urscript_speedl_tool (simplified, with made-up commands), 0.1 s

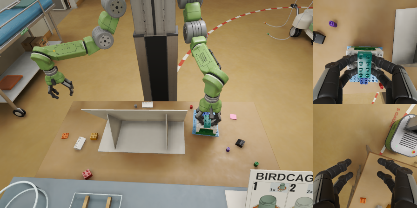R -589 712 788, 0 100 0, 96 0 28, 62, tips 19 -39 146, 18 39 147, -18 39 147, -18 -38 147. L 193 721 551, 0 100 -1, -98 0 17, 25, tips 18 20 145, 18 -21 146, -18 -21 145, -18 19 145. Base. Camera 802, -5 73 68, 100 7 0

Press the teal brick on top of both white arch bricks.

right: speedl(in_tool([0.000, 0.000, 0.000, 0.00, 0.00, 0.00]), a=5)
right: rq_move(129)
right: set_thumb([0.000, 0.000, 0.000])
right: set_index([0.000, 0.000, 0.000])
right: set_middle([0.000, 0.000, 0.000])
right: set_ring([0.000, 0.000, 0.000])
left: speedl(in_tool([-0.006, 0.017, 0.022, 0.00, 0.00, 0.00]), a=5)
left: rq_move(234)
left: set_thumb([0.000, 0.000, 0.000])
left: set_index([0.000, 0.000, 0.000])
left: set_middle([0.000, 0.000, 0.000])
left: set_ring([0.000, 0.000, 0.000])
set_base([0.000, 0.000, 0.00])
